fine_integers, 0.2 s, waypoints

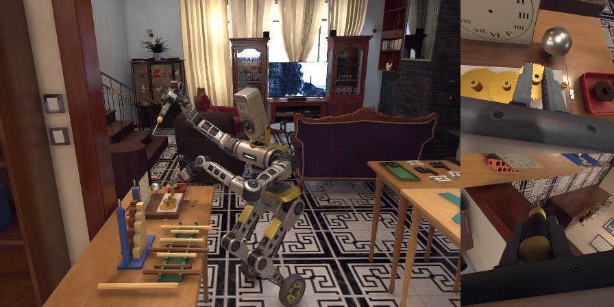R 480 -284 1234, 67 38 -64, 4 84 54, 29. L 541 -116 909, 54 -62 -57, -76 -66 0, 14. Base. Camera 1307 1345 1553, -59 -75 -29, -78 62 -2
48028,-28353,123407,3072,23412,6635,2897,54109,-11618,90939,22637,-10326,11815,1375,0,0,0

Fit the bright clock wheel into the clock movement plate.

48000,-28337,123441,3064,23400,6649,1910,54606,-12368,90460,22584,-10330,11797,4,0,-1,1
